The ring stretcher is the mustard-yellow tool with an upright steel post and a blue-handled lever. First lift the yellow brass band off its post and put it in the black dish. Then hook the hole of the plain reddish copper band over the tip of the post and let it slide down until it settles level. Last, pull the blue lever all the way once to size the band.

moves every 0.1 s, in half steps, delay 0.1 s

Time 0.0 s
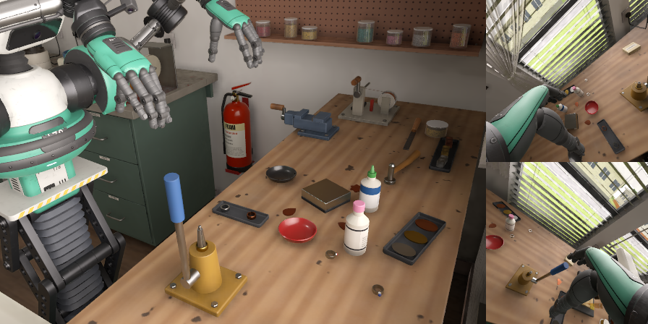C527 R456560425501600500582500442096t515488623i521606624m504606625r487607622l472604602e367528389 L496554492501600500418501557096t515512623i521394624m504394625r487393622l472396602e446537580

hold
Lm500502500
Li498500500m500519499r500511501l500502501
Li496500500m500544485r500542494l502524507
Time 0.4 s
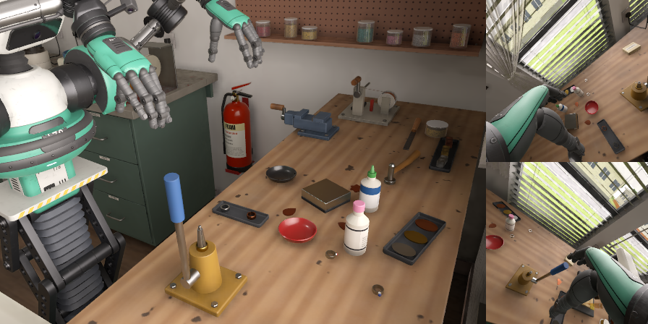C527 R456560425501600500582500442096t515488623i521606624m504606625r487607622l472604602e367528389 L496554492501600500418501557096t515512623i521394624m504399625r487395622l472396602e446537580

Li495500500m502556462r502564467l506554496
Lm502543456r503552448l507562468
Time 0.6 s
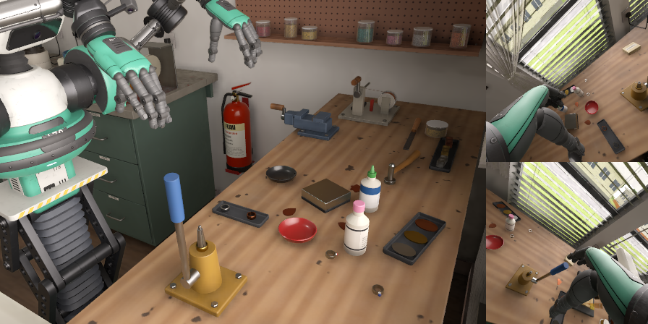C527 R456560425501600500582500442096t515488623i521606624m504606625r487607622l472604602e367528389 L496554492501600500418501557086t515512623i518395624m504426618r487421621l473409608e446537580

Li498500500m502519468r502524454l504539454
Lr501504475l502513462
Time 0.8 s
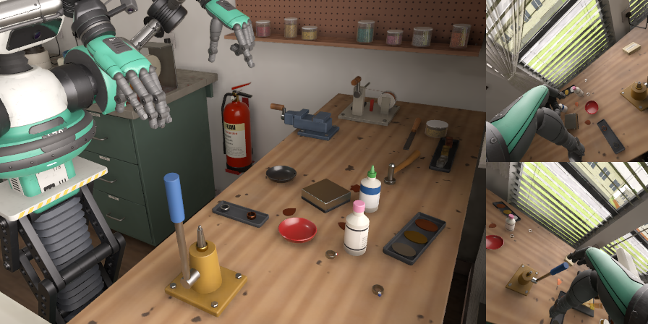C527 R456560425501600500582500442096t515488623i521606624m504606625r487607622l472604602e367528389 L496554492501600500418501557071t515512623i516396624m506455586r490459582l478458588e446537580

Lm500501494l500499483
Li499501500m500500495r500500496l501500495
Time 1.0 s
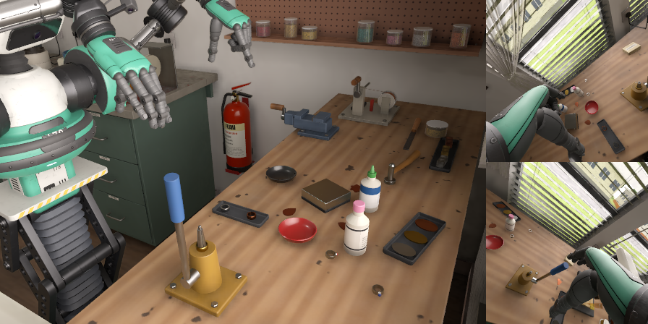C527 R456560425501600500582500442096t515488623i521606624m504606625r487607622l472604602e367528389 L496554492501600500418501557071t515512623i516395624m506456579r490460569l478461563e446537580

L500506502498500500500t500494501i499506501l501500498
L499518502496502501500t500489501i500511501
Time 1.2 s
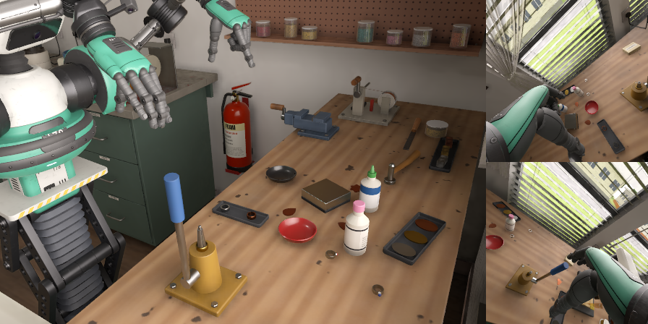C527 R456560425501600500582500442096t515488623i521606624m504606625r487607622l472604602e367528389 L496554492501600500418501557071t515512623i515396624m506457575r490460567l479461561e446537580

L499540506492506502500t500488501i500514499l500500499
L500566508486510503500t500489499i500514493
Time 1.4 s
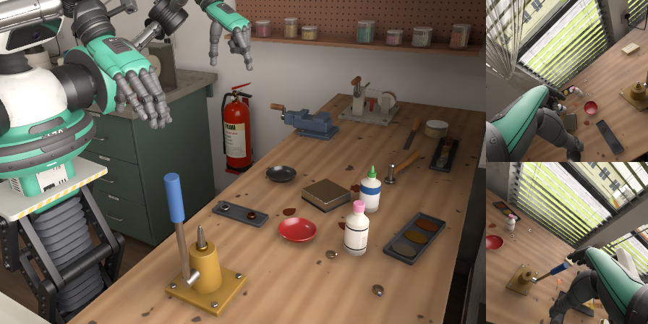C527 R456560425501600500582500442096t515488623i521606624m504606625r487607622l472604602e367528389 L496557492500600498419502558059t515504624i515404625m506456574r490460566l479461560e446539581

L501586512481512507500t500490494i500513486
L499598513479512507500t500488486i501512484
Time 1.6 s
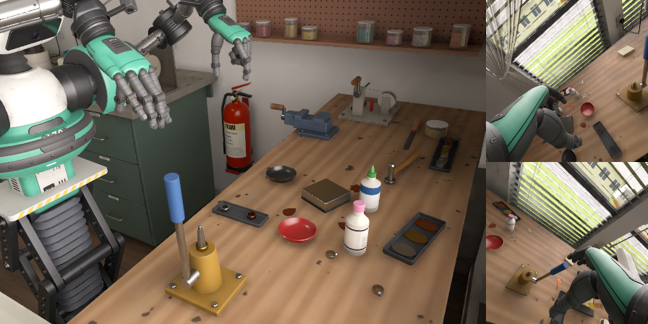C527 R456560425501600500582500442096t515488623i521606624m504606625r487607622l472604602e367528389 L496565493499600492421504561047t515498624i515414621m506456574r490460566l479461560e448548584

L498602509479514505500t500489484i501510489
L497598503481514505500t501490488i501503496e498676490
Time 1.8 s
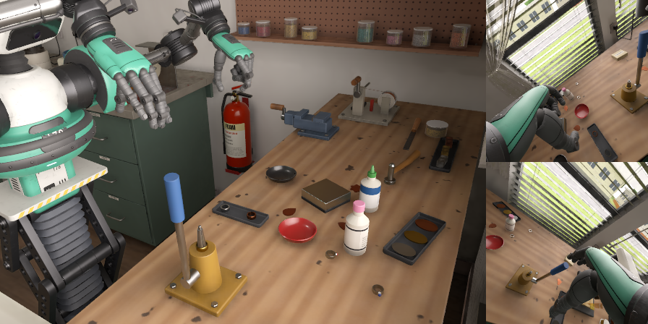C527 R457560425501600500582500442096t515488623i521606624m504606625r487607622l472604602e367528389 L496579494495598482425508566032t516488613i516424608m506456574r490460566l479461560e451576587

L496592493483512506500i500503499
L494586485485510508500i500503500
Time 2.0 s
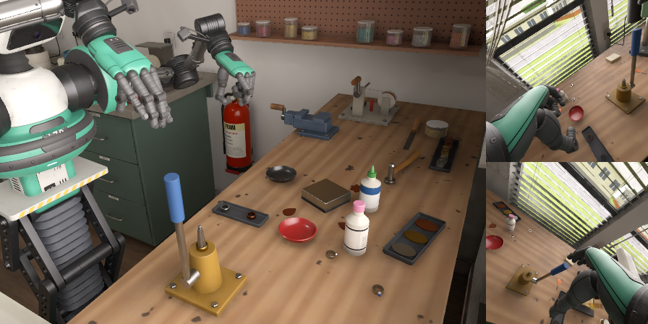C527 R457560425501600500582500442096t515488623i521606624m504606625r487607622l472604602e367528389 L496589494492597476428511568027t516483607i516425608m506456574r490460566l479461560e449591585

L491576473489508507500t500496499
L491566461491506506500i500503499m500500499
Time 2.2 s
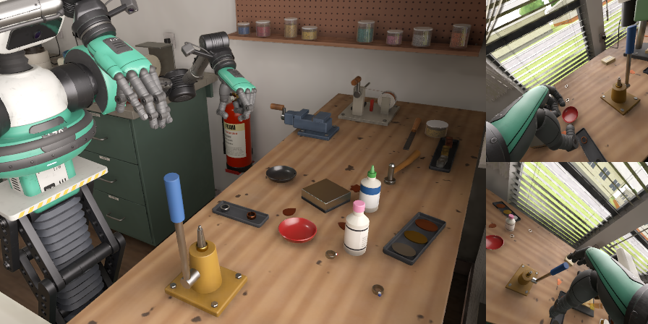C527 R457560425501600500582500442096t515488623i521606624m504606625r487607622l472604602e367528389 L495596492489596473429512570025t516482607i516427608m506456574r490460566l479461560e448596585

L492558450493504506500t500490497i501508497m500500497r500500498l501499498
L491550438496504507500t500500499i500501500m501500500r500500501l501500500
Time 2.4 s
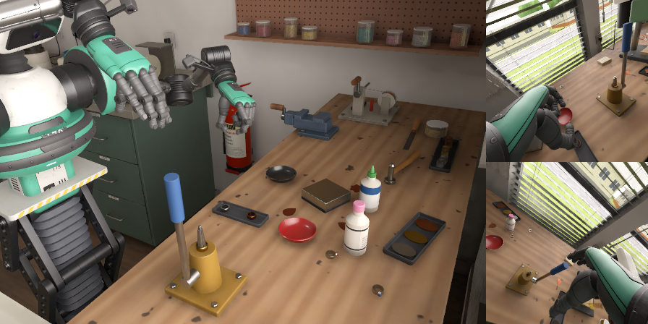C527 R456560425501600500582500442096t515488623i521606624m504606625r487607622l472604602e367528389 L494604485486594470431512571020t516478606i517430607m506456573r490460565l479461559e447600584

L488540427498502507500t501497499i501505499m500500499r500500499l500500499e535474483
L488530416501498506500t500503502i499496502m500500502r500500501l500500501e548494460
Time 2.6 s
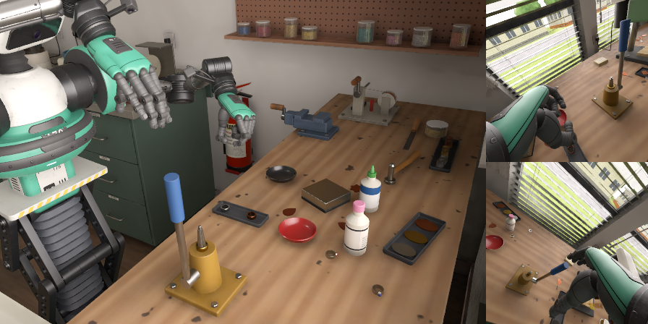C527 R457560425501600500582500442096t515488623i521606624m504606625r487607622l472604602e367528389 L492609478483594470432511572018t516477605i517431607m507456573r490460566l479461559e450597582

L488524408503498505500t500501501e552528428
L487516398504498507500t500502501e552548401
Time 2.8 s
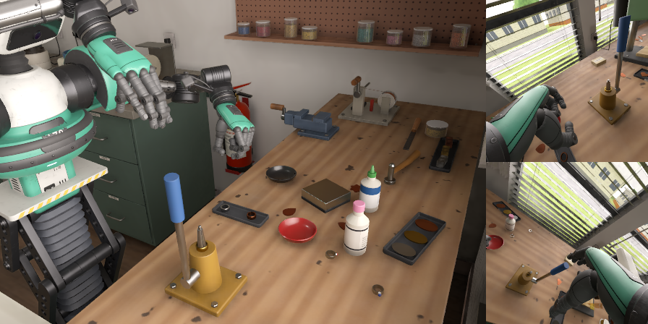C527 R457560425501600500582500442096t515488623i521606624m504606625r487607622l472604602e367528389 L491611471481594471431509572018t517477606i517431607m506456574r490460565l479461559e453598579

L485516395506496507500
L483516395505496505500
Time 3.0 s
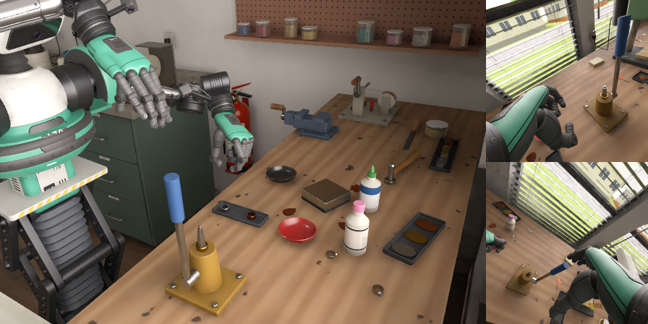C527 R456560425501600500582500442096t515488623i521606624m504606625r487607622l472604602e367528389 L490613460479594472430505572020t517478606i517428608m506456574r490460566l479461560e459603569

L482518399505498503500
L481524406505498503500
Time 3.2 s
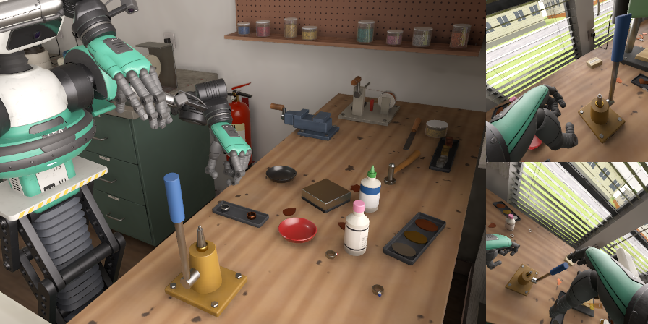C527 R457560425500600500582500442096t515488623i521606624m504606625r487607622l472604602e367528389 L488615449477594474430502571020t517478607i517428608m506456574r490460566l479461560e463607557

L480532418
L481536431500498502500
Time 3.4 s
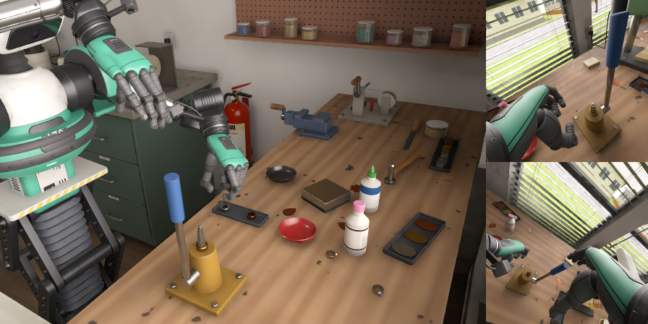C527 R457560425501600500582500442096t515488623i521606624m504606625r487607622l472604602e367528389 L486618439476594476429500571020t517478607i517428608m506456574r490460566l479461560e465610546

L485532446
L490524466
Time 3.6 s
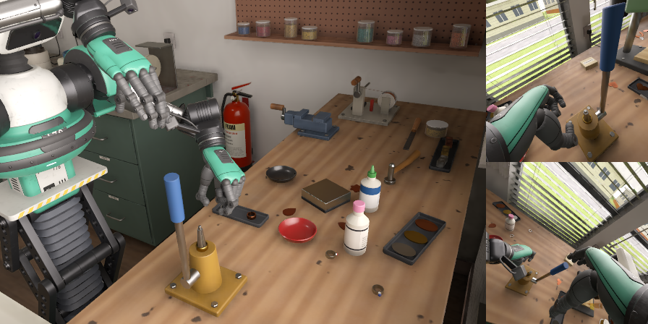C527 R456560425501600500582500442096t515488623i521606624m504606625r487607622l472604602e367528389 L483622432475594476429499571020t517478607i517428608m506456574r490460566l479461560e465612539

L494514483
hold
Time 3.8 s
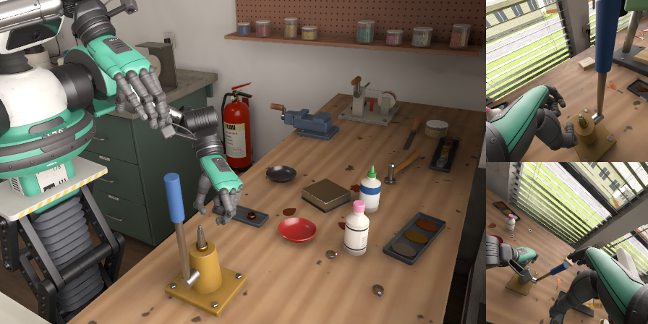C527 R456560425501600500582500442096t515488623i521606624m504606625r487607622l472604602e367528389 L483625429475594476429499570020t517478607i517428608m506456574r490460566l479461560e464613536

hold
hold
hold
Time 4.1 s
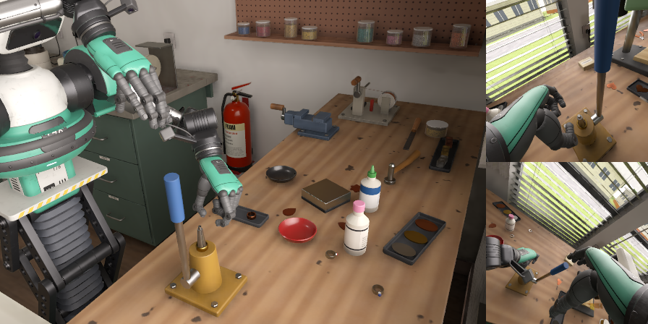C527 R456560425501600500582500442096t515488623i521606624m504606625r487607622l472604602e367528389 L482625428476594476429500570020t517478607i517428608m506456574r490460566l479461560e464613535

L491506496
L484514492
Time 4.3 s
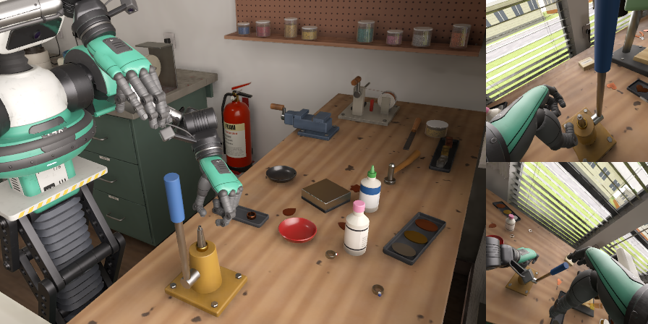C527 R457560425501600500582500442096t515488623i521606624m504606625r487607622l472604602e367528389 L482625428476594476429500570020t517478607i517428608m506456574r490460566l479461560e464613535

L479524491
L477530491
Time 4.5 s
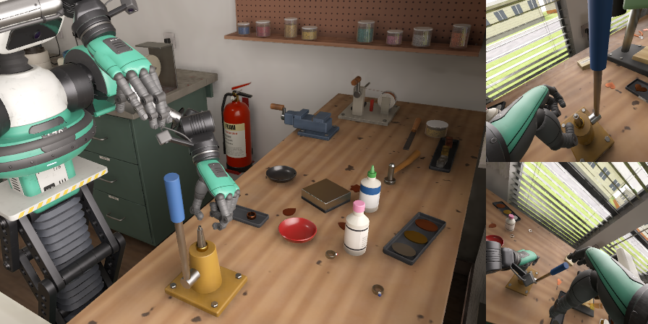C527 R457560425501600500582500442096t515488623i521606624m504606625r487607622l472604602e367528389 L480627427476594476429500570020t517478607i517428608m506456574r490460566l479461560e464614535

L482532492
L488530495
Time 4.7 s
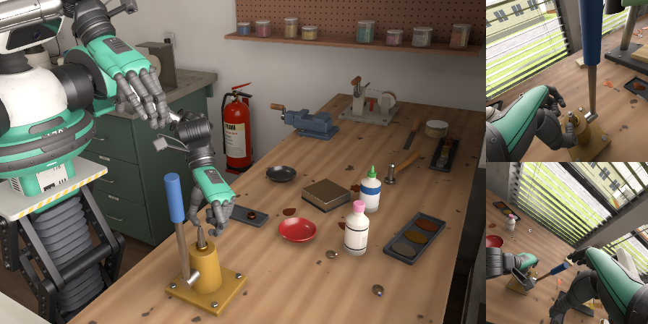C527 R456560425501600500582500442096t515488623i521606624m504606625r487607622l472604602e367528389 L478631426476594476429500570020t517478607i517428608m506456574r490460566l479461560e462616535

L495530497
L498530500
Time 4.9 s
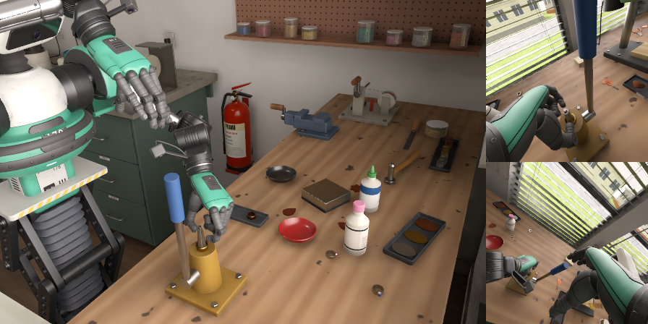C527 R456560425501600500582500442096t515488623i521606624m504606625r487607622l472604602e367528389 L477634426476594476429500570020t517478607i517428608m506456574r490460566l479461560e461617535

L498526500
L500520500
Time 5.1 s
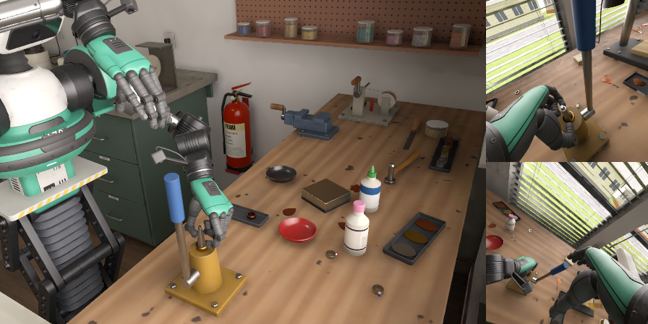C527 R457560425501600500582500442096t515488623i521606624m504606625r487607622l472604602e367528389 L477637426476594476429500570020t517478607i517428608m506456574r490460566l479461560e461618536

L500512500
hold
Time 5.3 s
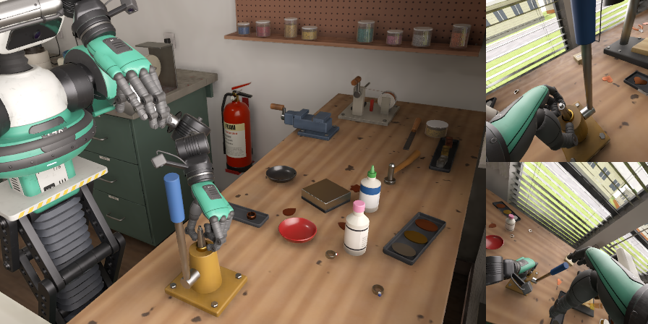C527 R456560425501600500582500442096t515488623i521606624m504606625r487607622l472604602e367528389 L477639426476594476429500570020t517478607i517428608m506456574r490460566l479461560e460619536

hold
Lt500497500i500503500
Lt501495500i501505500
Li501505500
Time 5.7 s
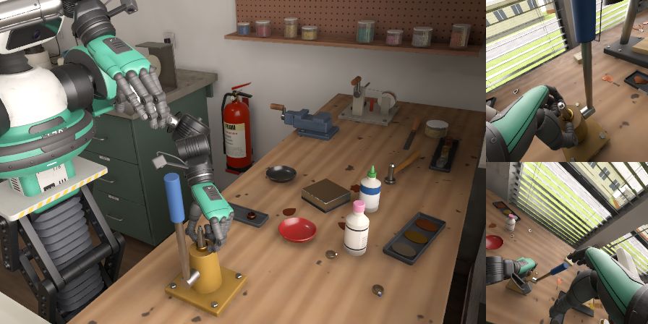C527 R456560425501600500582500442096t515488623i521606624m504606625r487607622l472604602e367528389 L477639426476594476429500570020t517478607i517429608m506456574r490460566l479461560e460619536

Li501505500
Lt500498500i500505500
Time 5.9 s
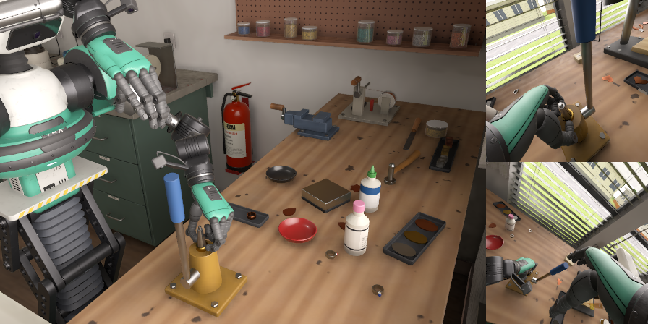C527 R456560425501600500582500442096t515488623i521606624m504606625r487607622l472604602e367528389 L477639426476594476429500570014t517474607i517432608m506456574r490460566l479461560e460619536

Li500505500
Lt500498500i500500499
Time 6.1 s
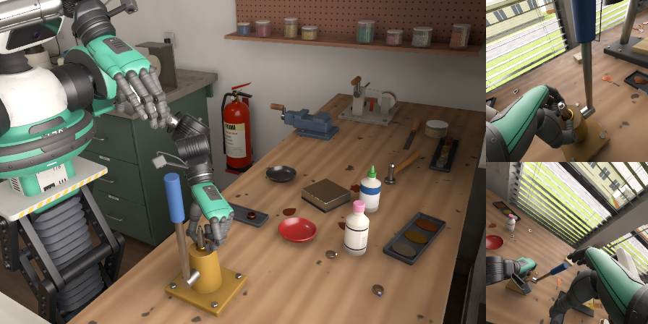C527 R456560425501600500582500442096t515488623i521606624m504606625r487607622l472604602e367528389 L477639426476594476429500570012t518473607i518435608m506456574r490460566l479461560e460619536

Lt500501499i500501499
Lt500499499i501504498m500500499l500500499
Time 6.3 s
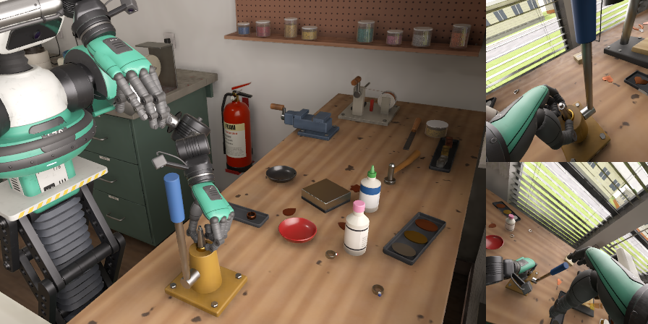C527 R457560425501600500582500442096t515488623i521606624m504606625r487607622l472604602e367528389 L477639426476594476429500570011t517472607i517435608m506456574r490460566l479461560e460619536

Lt500497498i501506498m500500497r500500497l500500497
Lt500495498i501507497l501500497
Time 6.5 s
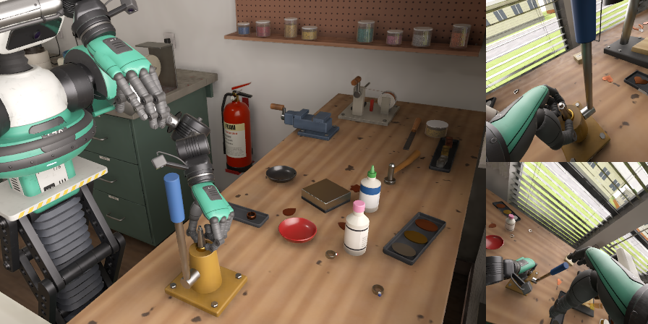C527 R457560425501600500582500442096t515488623i521606624m504606625r487607622l472604602e367528389 L477639426476594476429500570011t517472606i518435608m506456574r490460566l479461559e460619536

L498494500m500500497r500500497
L498486500m500500497r500500497l501499498
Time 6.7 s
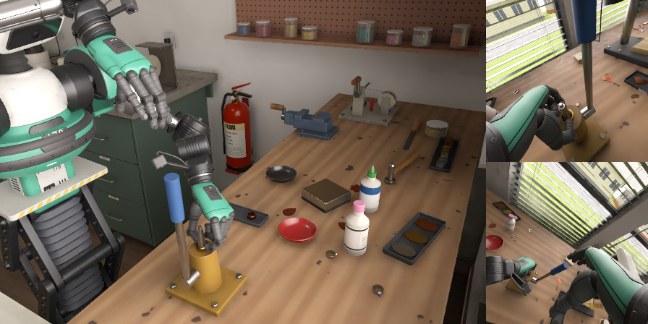C527 R457560425501600500582500442096t515488623i521606624m504606625r487607622l472604602e367528389 L477639426476594476429500570011t518472606i518435608m506456572r490460563l479461557e460619536

L498478500t500496498i501506498m500500497l501500498
L500474500t500498499i501504499m500500497r500500497l500500498
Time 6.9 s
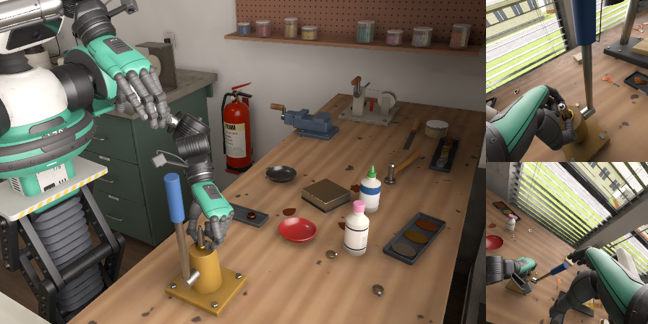C527 R457560425501600500582500442096t515488623i521606624m504606625r487607622l472604602e367528389 L477638426476594476429500570011t518472606i517435608m506456570r490460562l479460556e460619536

L500464500m500500497l500500498
L500452500r500499498
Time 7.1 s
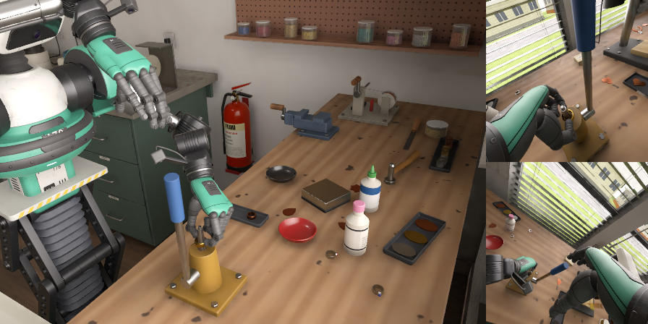C527 R456560425501600500582500442096t515488623i521606624m504606625r487607622l472604602e367528389 L477636426476594476429500570011t518472607i518435608m506456568r490460561l479460555e461618535

L500448502l500499499
L500450502
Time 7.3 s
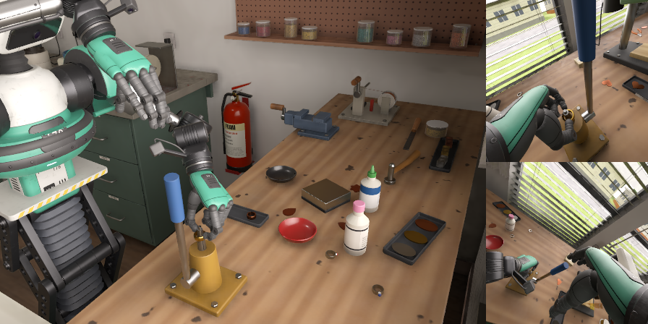C527 R456560425501600500582500442096t515488623i521606624m504606625r487607622l472604602e367528389 L477631426476594476429500570011t518472607i518435608m506456567r490460559l479460554e462617534

L500458500
L500470500
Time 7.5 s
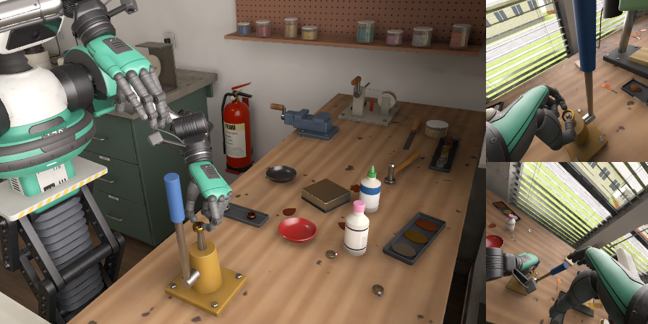C527 R456560425501600500582500442096t515488623i521606624m504606625r487607622l472604602e367528389 L477625426476594476429500570011t518472607i518435608m506456566r490459559l479459553e463615533

L500484500
hold
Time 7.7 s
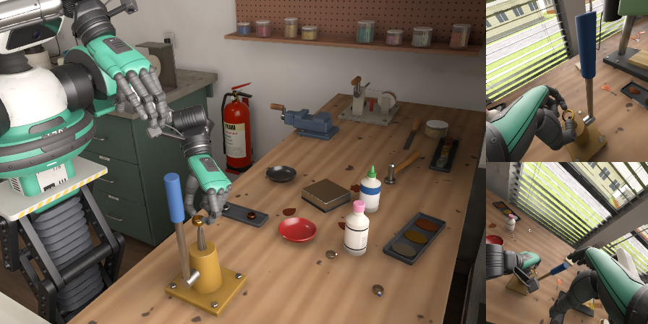C527 R456560425501600500582500442096t515488623i521606624m504606625r487607622l472604602e367528389 L477621426476594476429500570011t518472607i518435608m506456566r490459559l479459553e464614532

hold
hold
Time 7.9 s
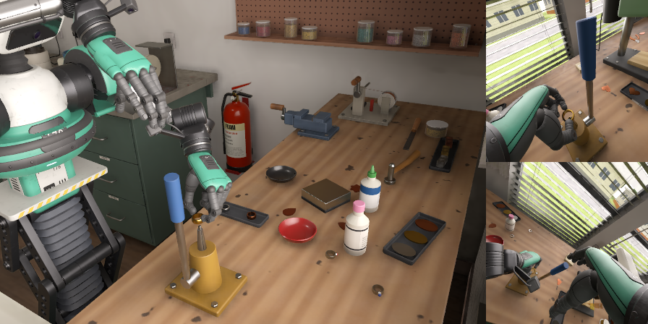C527 R456560425501600500582500442096t515488623i521606624m504606625r487607622l472604602e367528389 L477621426476594476429500570011t518472607i518435608m506456566r490459559l479459553e464614532

L505500511
L511500526
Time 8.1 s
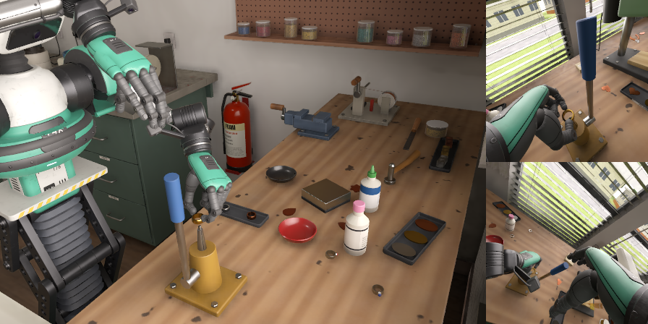C527 R457560425501600500582500442096t515488623i521606624m504606625r487607622l472604602e367528389 L477621426476594476429500570011t518472607i518435608m506456566r490459559l479459553e464614532

L520500549
L529500569500498500500
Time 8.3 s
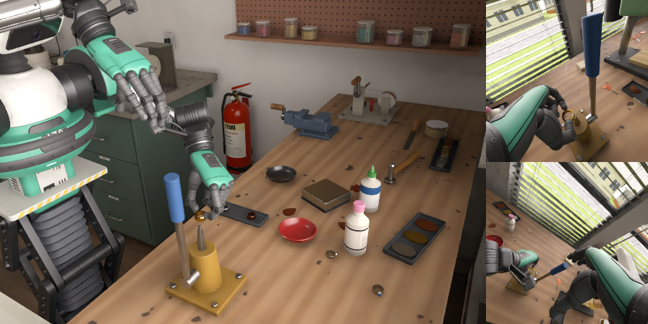C527 R456560425501600500582500442096t515488623i521606624m504606625r487607622l472604602e367528389 L479621430476594476429500570011t518472607i518435608m506456566r490459559l479459553e464614534

L535506586502496500500e496484585
L539512593502496500500
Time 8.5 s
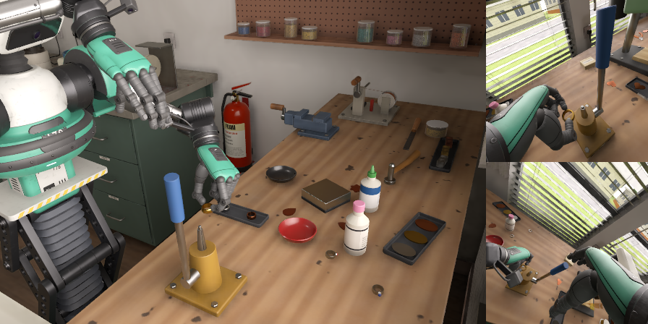C527 R456560425501600500582500442096t515488623i521606624m504606625r487607622l472604602e367528389 L482621438476594475428500569011t518472607i518435608m506456566r490459559l479459553e464613541

L542518595504494499500
L540520595504492499500
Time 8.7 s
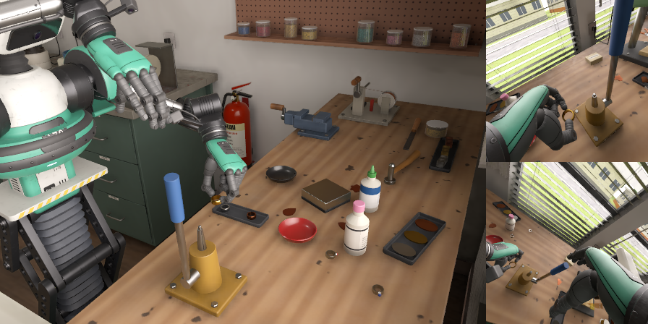C527 R457560425501600500582500442096t515488623i521606624m504606625r487607622l472604602e367528389 L487623448477594476427500568011t518472607i518435608m506456566r490459559l479459553e463611551

L540524595504490501500
L539524593504490501500
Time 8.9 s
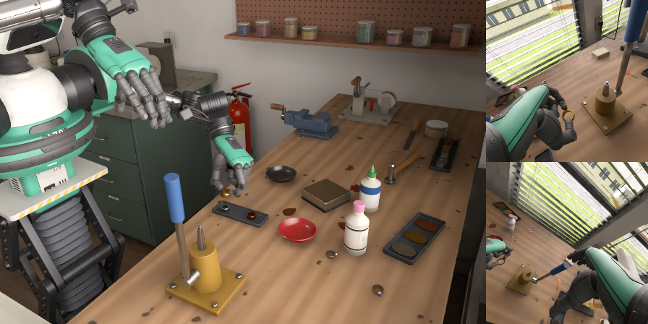C527 R457560425501600500582500442096t515488623i521606624m504606625r487607622l472604602e367528389 L491625459478595476424499566011t518472607i518435608m506456566r490459559l479459553e460608561

L541524593504492499500
L541524591504492499500
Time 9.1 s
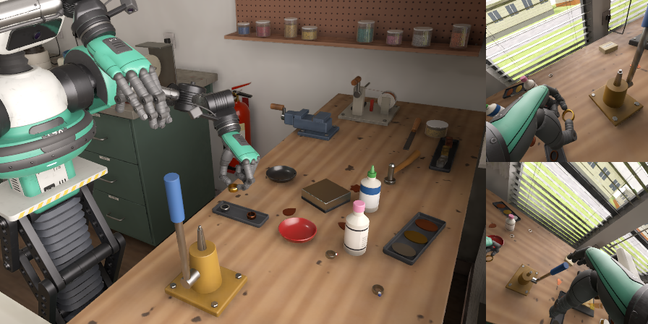C527 R456560425501600500582500442096t515488623i521606624m504606625r487607622l472604602e367528389 L495628469479595477422498563011t518472607i518435608m506456566r490459559l479459553e457603571

L534520578504492501500
L528516565504494501500
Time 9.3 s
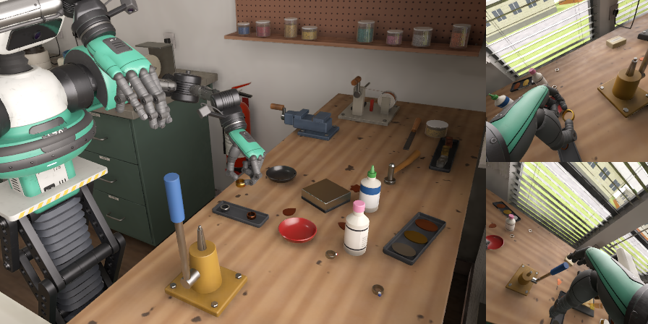C527 R456560425501600500582500442096t515488623i521606624m504606625r487607622l472604602e367528389 L500631478480595477420498560011t518472607i518435608m506456566r490459559l479459553e454596579

L524514558504494499500e484432535
L523514554504494499500e480462528
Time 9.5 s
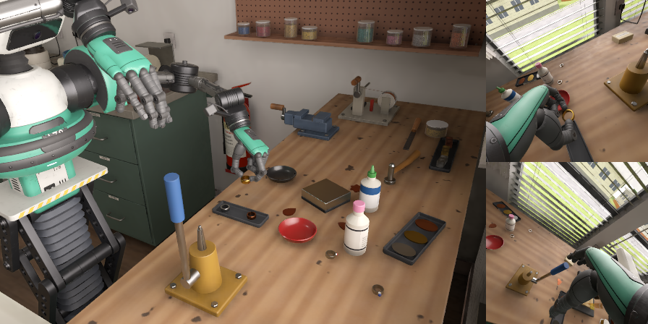C527 R456560425501600500582500442096t515488623i521606624m504606625r487607622l472604602e367528389 L503632485480595478419497559011t518472607i518435608m506456566r490459559l479459553e452589584

L524514558502494500500e468522520
L528518565502494500500e461554516
